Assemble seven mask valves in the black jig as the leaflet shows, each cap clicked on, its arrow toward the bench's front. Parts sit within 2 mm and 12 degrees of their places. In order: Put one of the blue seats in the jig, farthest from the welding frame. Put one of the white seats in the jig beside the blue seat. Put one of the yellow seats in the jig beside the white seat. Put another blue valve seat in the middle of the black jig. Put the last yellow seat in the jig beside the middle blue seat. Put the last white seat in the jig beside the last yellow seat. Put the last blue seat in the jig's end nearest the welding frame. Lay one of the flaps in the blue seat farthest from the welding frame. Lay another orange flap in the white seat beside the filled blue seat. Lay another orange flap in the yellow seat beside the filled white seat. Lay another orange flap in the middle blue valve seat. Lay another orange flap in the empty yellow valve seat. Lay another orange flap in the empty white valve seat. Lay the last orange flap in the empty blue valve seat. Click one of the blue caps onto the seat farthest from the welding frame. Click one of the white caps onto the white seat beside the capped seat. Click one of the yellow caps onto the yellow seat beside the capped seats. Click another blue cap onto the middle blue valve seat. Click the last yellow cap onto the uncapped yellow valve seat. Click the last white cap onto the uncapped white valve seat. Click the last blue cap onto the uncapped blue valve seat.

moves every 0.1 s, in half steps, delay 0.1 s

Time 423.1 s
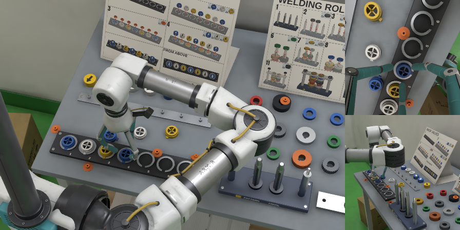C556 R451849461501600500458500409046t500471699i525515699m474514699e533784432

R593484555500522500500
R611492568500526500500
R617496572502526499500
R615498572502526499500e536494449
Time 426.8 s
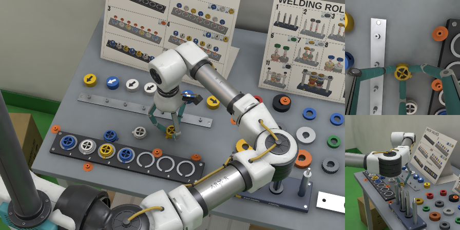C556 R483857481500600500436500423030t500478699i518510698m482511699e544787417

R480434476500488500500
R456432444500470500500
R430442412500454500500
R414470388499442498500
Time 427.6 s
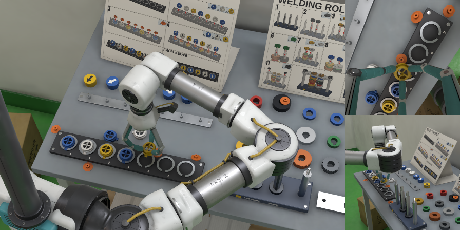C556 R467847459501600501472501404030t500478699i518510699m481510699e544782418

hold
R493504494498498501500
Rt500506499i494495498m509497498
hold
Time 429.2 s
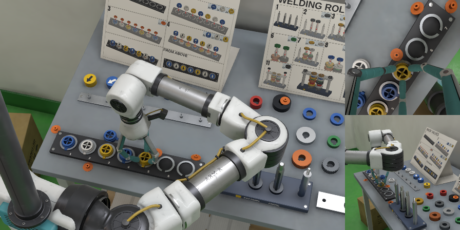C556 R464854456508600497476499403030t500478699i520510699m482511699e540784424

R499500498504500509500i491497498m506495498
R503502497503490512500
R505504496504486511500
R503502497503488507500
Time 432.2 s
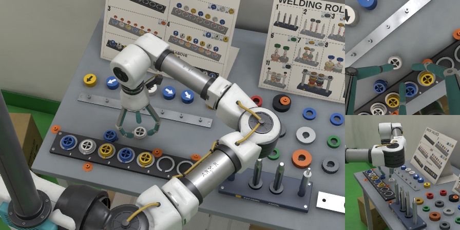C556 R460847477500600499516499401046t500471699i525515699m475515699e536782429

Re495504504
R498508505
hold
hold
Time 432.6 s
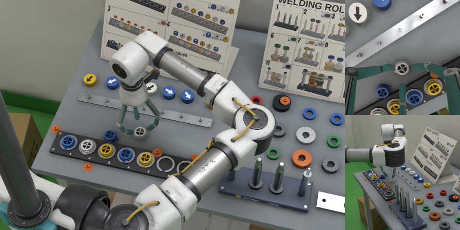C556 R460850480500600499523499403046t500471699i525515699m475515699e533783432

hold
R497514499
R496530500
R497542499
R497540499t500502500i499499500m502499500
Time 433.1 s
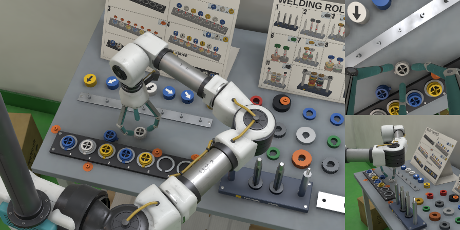C556 R460852480500600500523500403046t500471699i525515699m475515699e533784432

R497528499t500503499i495497499m504497499
R497516499t500501500i499499500m501499500
R497508499t500502500i497498499m503498499
Rt500500501i502501501m499501501
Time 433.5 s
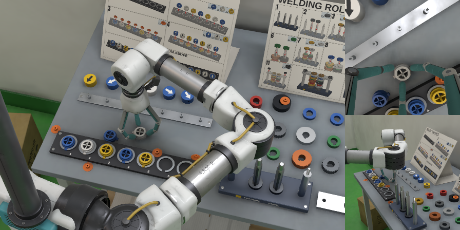C556 R460857481500600500523500403040t500473699i522513699m477513699e533787432

R497500499
Rt500501501i499500501m501500501
Rt500505500i496498500m504498500
Rt500505500i495497500m505497500
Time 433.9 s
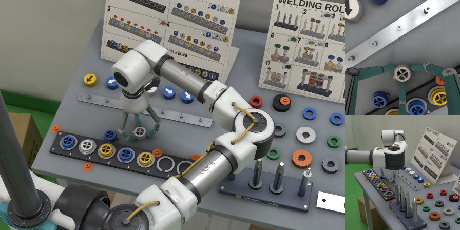C556 R460858481500600500523500403041t500473700i523513700m477513700e533787432

Rt500506500i495497500m505497500
Rt500504499i495497499m504497499
Rt500507497i490494496m509494496
hold
Rm508496497
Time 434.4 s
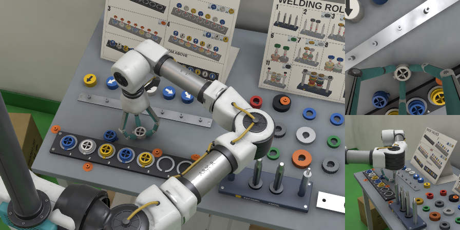C556 R460858481500600500523500403032t500478699i520512700m480511699e533787432

Rt500506499m508497498
Ri493496498
hold
hold
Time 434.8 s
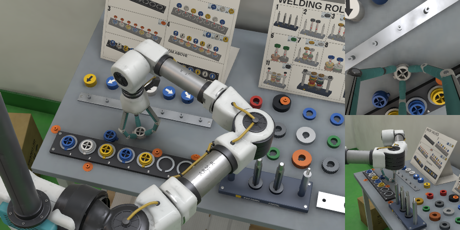C556 R460858481500600500523500403029t500479699i518510698m482511699e533787432

R497488499
R499474498502498499500
R501450493502492499500
R507434484500480500500
R521430466500450500500
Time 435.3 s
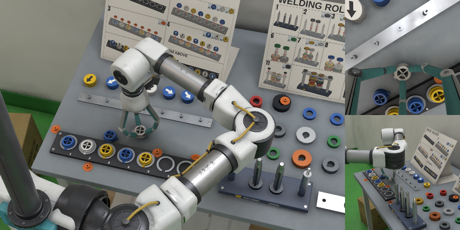C556 R460855480500600500525500403030t500479699i518511699m482511699e533786431

R534440445500422500500
R545462428500398500500
R551480422500388500500
R552492419497382499500
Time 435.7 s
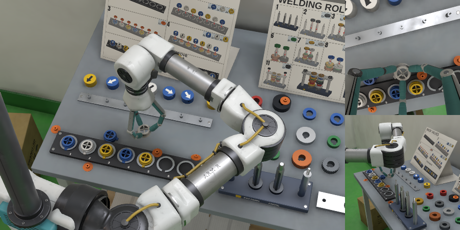C556 R465845473500600501558501418030t500479699i518511699m482511699e539781425

R552498419497380499500
R550506420497382499500e549504413
R546516426500390500500
R535528443500414500500m507495498
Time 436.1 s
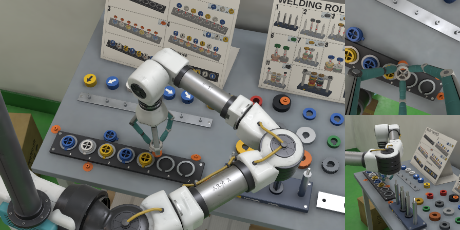C556 R473844462500600500593500464030t500479699i518511699m482511699e548782412

R521536461500442500500
R510528481497470499500
R503516490
hold
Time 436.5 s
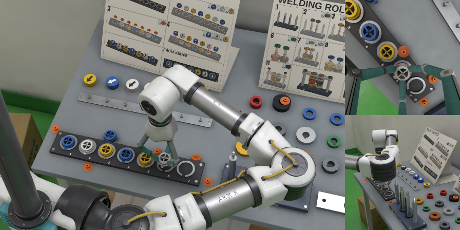C556 R479850452500600501599500512030t500479699i518511699m482511699e552784403

hold
hold
R496504500500500494500
R494510500498500490500
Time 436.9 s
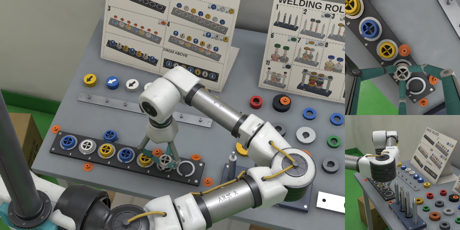C556 R479851452500600500599500513030t500479699i518511699m482511699e552784403

R494514500497500486500
R494512500497502486500
R494510500
hold
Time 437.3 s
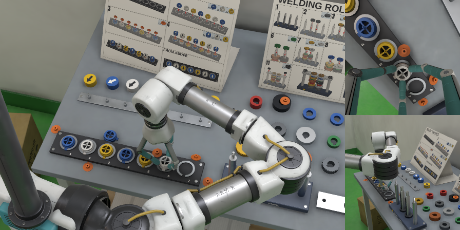C556 R479853452507600498599493513030t500479699i518511699m482511699e550784407

R494504500501504497500
R494502500502508499500
R491500499503512501500
R494500500501514504500
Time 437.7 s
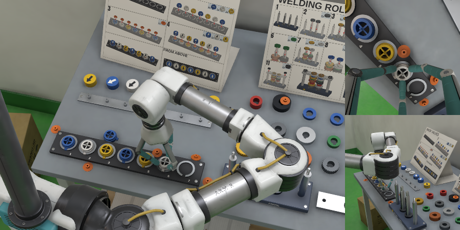C556 R479854452508600498599492510030t500479699i518511699m482511699e549785409

R497500499503508507500
R499500498502498510500
R503502497503490512500
R505504496503486512500
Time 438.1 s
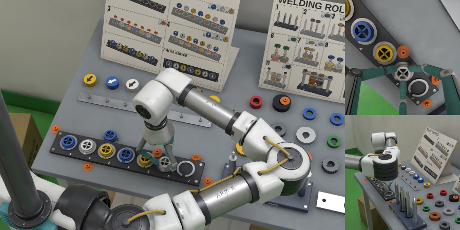C556 R478854452504600499600496507029t500480699i519511699m482512699e550786407

R503504497503488507500
hold
hold
hold
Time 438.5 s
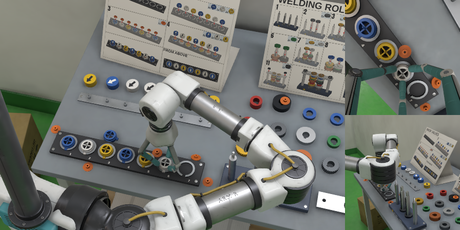C556 R479855452500600501599500513029t500479699i518511699m482511699e552787403

hold
Rt500503499i496498499m504498499
Rt500501500i499500500m500500501
Rt500499500i501501500m499500500
Rt500498500i502501500m498501500
Rt500497500i502501500
Rt500497500i502501500m498501500
Rt500494500i504502500m495503500
Ri504502500m495503500
hold
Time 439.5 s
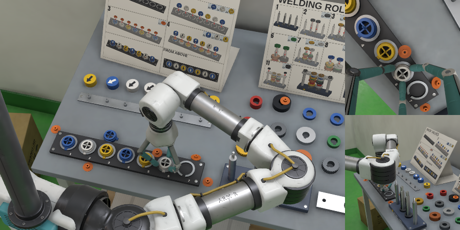C556 R479855452500600501599500513037t500475699i521513699m479512699e552787402

hold
R497490499i501500501
R497476499
R493460503
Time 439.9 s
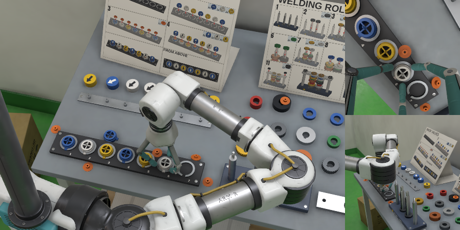C556 R479854452500600501599500513046t500471699i525515699m474515699e552787402

R486448508
R463450521
R435466541e462482578
R405482558e443488607
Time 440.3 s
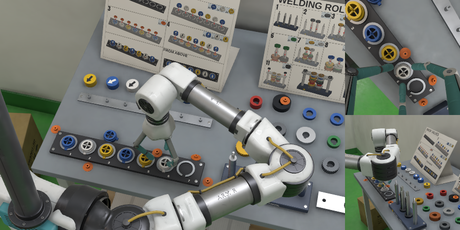C556 R477848453500600501599500513046t500471699i525514700m474515699e551784405

R387494569e427492620
R381498573
R379498574
R381498573
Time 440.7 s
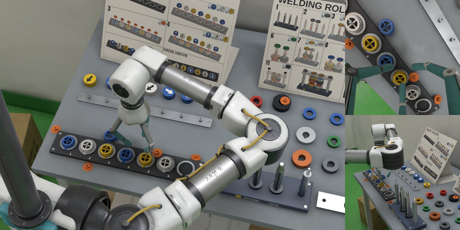C556 R461846464500600500599500513046t500471699i525514700m474515699e539782425

R382498571
R399506560
R426520542
R458526523
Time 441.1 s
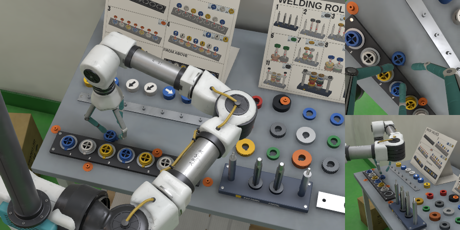C556 R441847477500600500599500513046t500471699i525514700m474515699e523782441

R480520510
hold
R496500500500500500500
R497498499
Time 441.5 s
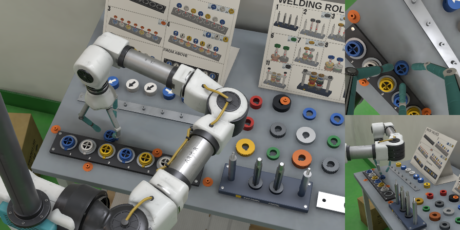C556 R437850479500600500599500513046t500471699i525514700m474515699e519784445

hold
R497502499t500502501i498499500m501499501
R499516498t500502500i495498499m503498500
R499532498t500506498i490494497m509495498
R497540499t500501500i499499500m501499500
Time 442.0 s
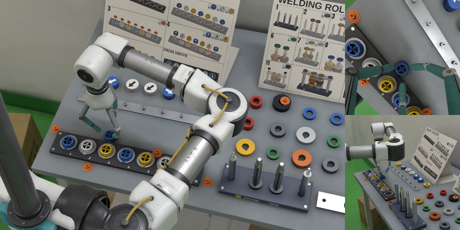C556 R437850479500600500599500513044t500472700i524514700m475515699e519784445

R497538499t500499501i503502501m499501501
R497528499
R497518499
hold
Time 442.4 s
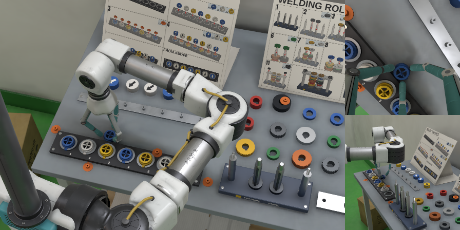C556 R437857479500600500599500513040t500473700i523513699m477513700e519787444

hold
hold
R497500499t500505500i496497500m504497500
hold
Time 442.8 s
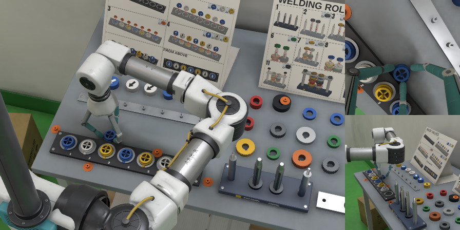C556 R437858479500600500599500513040t500473700i523513700m478514700e519788444

Rt500505500i496497500m504497500
Rt500500499i495498500m499499500
Rt500502499i499500499m501498499
Rt500506498i494497498m507495498
Rt500508498i494496497m510494497
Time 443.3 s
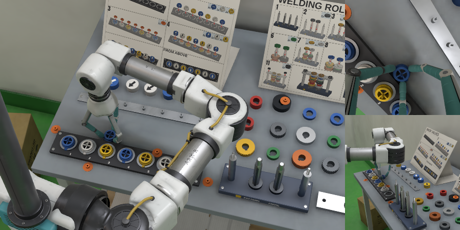C556 R437858479500600500599500513034t500476699i519511699m479513700e519788444

Rt500506499i495497499m508495498
Rt500506499i495497499
Ri494496499m508494498
Rt500507498m509494497
Ri494496498
hold
Rm507495499
R497498499
R497490499
R499476498500502500500
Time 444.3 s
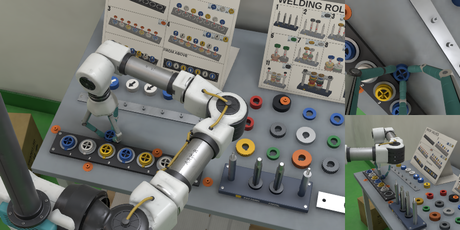C556 R437858479500600500599500513029t500478699i517510699m482512699e519788444

R506452493500508500500
R520434486500516500500i494495498m508493497
R552430468500540500500
R585440453500562500500
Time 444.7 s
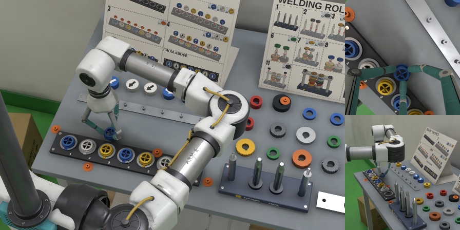C556 R438852478500600500600500509030t500478699i517510699m481512700e520785444

R611462438500582500500
R623480431500590500500
R626492428500594500500e602494377
R626496428499596498500
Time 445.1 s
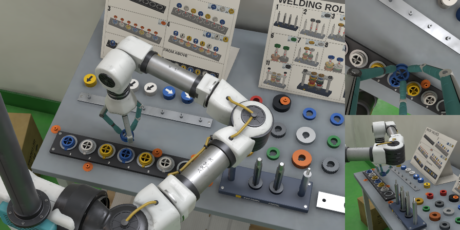C556 R455844470500600501595501469030t500478699i517509699m482512699e534782431

R626498428497596499500
R626500428497596499500
R623508430498594501500
R616516434499588498500i493497498m507492497
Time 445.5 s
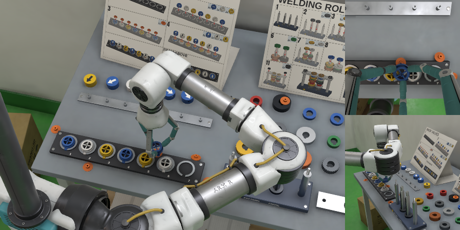C556 R476844458500600500565501424030t500478699i517509699m482512699e549781409

R589528447499568498500
R558534466499546498500
R527528483499524498500
hold
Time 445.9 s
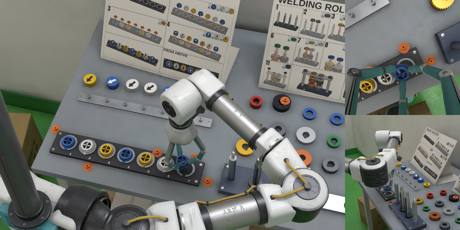C556 R493848449500600501529501404030t500478699i517510699m481512699e557783388

Rt500506499i495496498
hold
hold
R497504499498498494500
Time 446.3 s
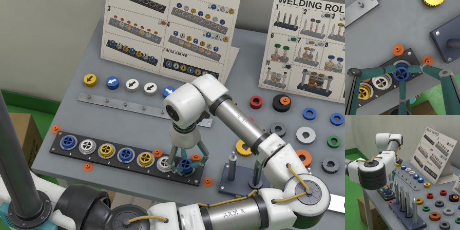C556 R494851448500600500524500403030t500477699i517509699m481511699e557784386

R496508500496496491500
R494512500495496487500
R494512500495498487500
R496510500
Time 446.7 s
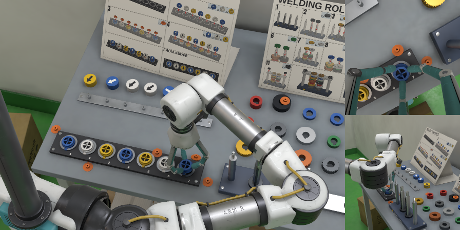C556 R494852448504600499525498403030t500477699i517509699m481511699e556784390

R496506500
R494504500499504498500e502496499
R494502500500508500500
R492500501501512502500
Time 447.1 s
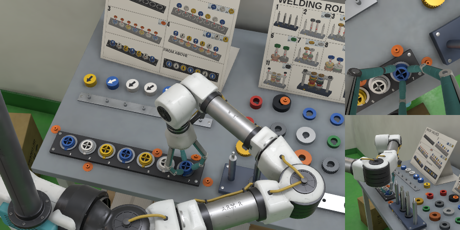C556 R494854448508600497525495403030t500477699i517509699m481511699e555784393

R494500500501514504500
R497500499503508507500
R499500498504498509500
R503502497504490511500t500508498
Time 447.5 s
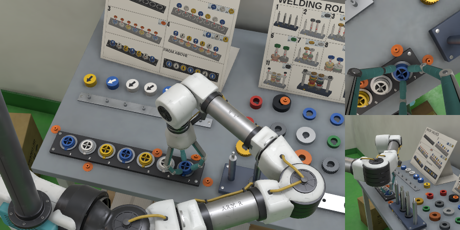C556 R494854448506600497519496402030t500477699i518509699m482512699e556784392

R505504496504486509500
R504504499503490507500
R502500499501494504500
hold
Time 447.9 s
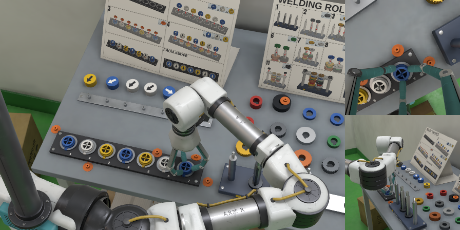C556 R494855448500600499525499403030t500477699i517509699m482511699e557785387

Rt500507498i495496498
hold
hold
Rt500504500i498498500m504496499
Rt500501500i500501500m501500500
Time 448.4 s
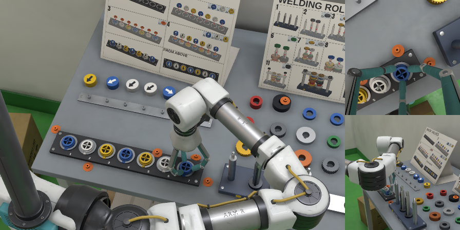C556 R494855448500600499526500403030t500477699i517509698m481511699e557785386

Rt500499500i501501500m499501500
Rt500498500i501501500m498501500
Rt500498500i502501500
Rt500497500i503501500m498501500
Rt500494500i506503500m496502500
Rt500496500i505503500m496502500
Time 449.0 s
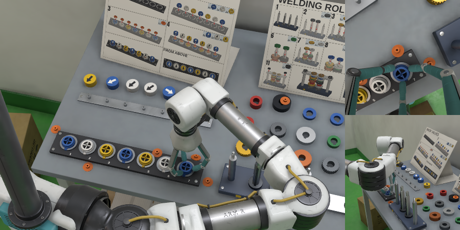C556 R494855448500600500526500403035t500475700i519511699m479513699e557785386

hold
Ri502502501
R497492499
R497478499
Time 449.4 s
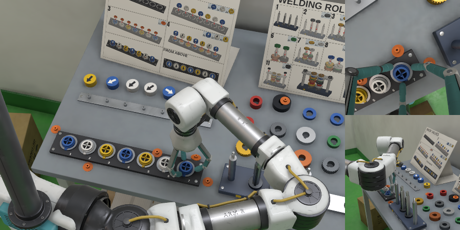C556 R494855448500600500526500403045t500470700i525514699m475515699e557785386

R501462502
R510446509
R535450527t500505500i495497500m504497500
R566466551
